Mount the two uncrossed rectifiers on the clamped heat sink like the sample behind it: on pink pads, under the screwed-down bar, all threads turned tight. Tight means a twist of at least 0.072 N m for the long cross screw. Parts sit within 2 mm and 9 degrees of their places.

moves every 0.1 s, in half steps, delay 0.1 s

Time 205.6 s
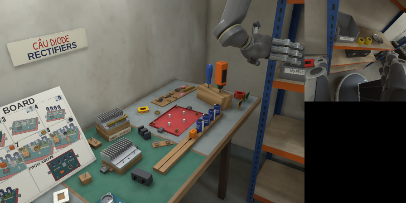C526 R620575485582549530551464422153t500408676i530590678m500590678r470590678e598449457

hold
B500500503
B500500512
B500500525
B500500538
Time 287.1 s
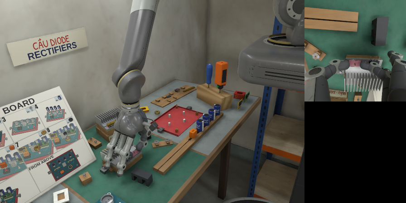C526 R474633420496600496438494422026t500473658i530600674m500523660r470601673e514478454

Rt500502499m500497499
Rt500499500m500499500r500499500
Rt500498500m500502500r500499500
Rt500497500m500503500r500500501
Rt500498500r500501500
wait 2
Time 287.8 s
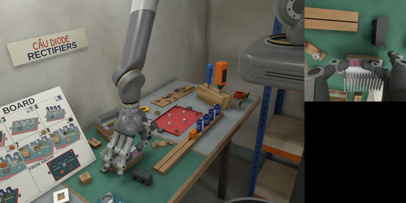C526 R474633420496600496438494422031t500471658i530600674m500525660r470602673e514478454

Rr500498500
Rr500498501
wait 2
R500496500
R500492500
R501488502
R501482502i500503498m500501500r500503498
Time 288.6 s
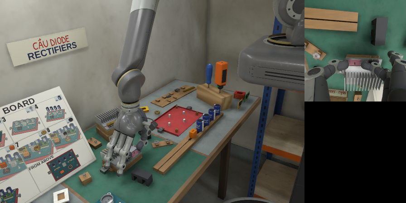C526 R474632420496600496438495422032t500471657i530600674m500526660r470600674e515477454

R501472502i500513492r500513492
R503460508i500518488r500516490
R510450520i500517488r500516489
R521454542i500511492r500512491
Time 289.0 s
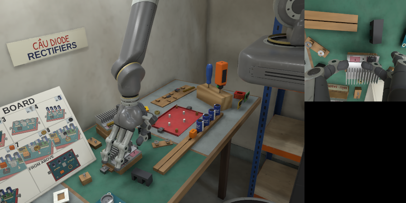C526 R474626421496600496438494422033t500471657i530611667m500526660r470611668e518472456

R533470565i500507495r500509493
R542486581i500504497
R545496589502500499500i500502498e541486557
R544500591t500501500e541492557
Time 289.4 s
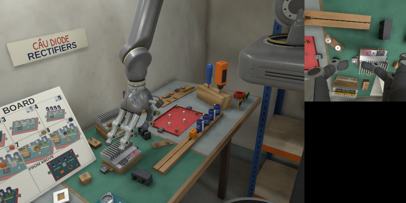C526 R481619434496600496438494422033t500471657i530623658m500526660r470624658e526465464

R544500591500500497500e540492552
R543500590e542496551
R541500591e546496550
R541500594502500499500r500500499e548498549
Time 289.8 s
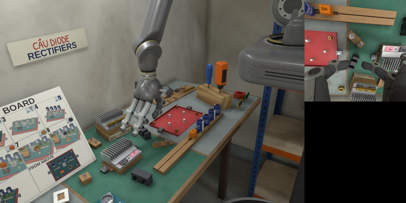C526 R491618454497600496438495422032t500471657i530624657m500526660r470624657e536463476

R538500593e548500549
R537500595r500501499e551502550
R535500596e551506547
R534500594502502499500e553508546
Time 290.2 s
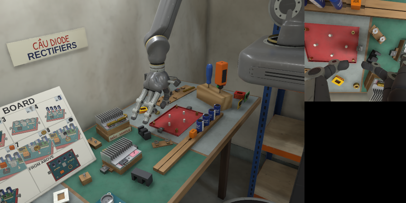C526 R499618475497600497438496422032t500471657i530624657m500526660r470624657e547463487

R531500594e552512544
R529500595502500499500e549514541
R528500596e550516538
R526500597502500499500e547518535
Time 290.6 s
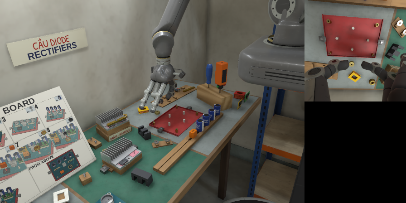C526 R506619496498600497438497422032t500471657i530624657m500526660r470625657e559465498

R525500598e545520534
R522500598e540522531
R519500597503500500500e538526529
R519500597
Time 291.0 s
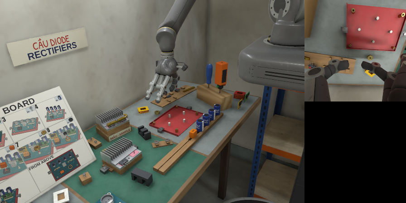C526 R512618518499600498438497422032t500471657i530624657m500526660r470625657e570470505

R518500600502500499500
R516500600
R515500598
R512500598504502499500
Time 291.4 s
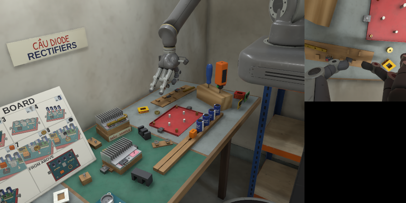C526 R516619540499600498438498422032t500471657i530624657m500526660r470625657e577477511

R513500597
R512504588502500499500
R509512577
R507522557
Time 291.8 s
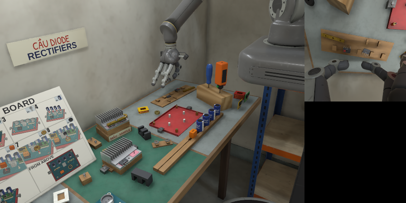C526 R519619558500600499437499422032t500471657i530624657m500526660r470625657e579486516

R504530532
R502530513
R501522504
R500514500
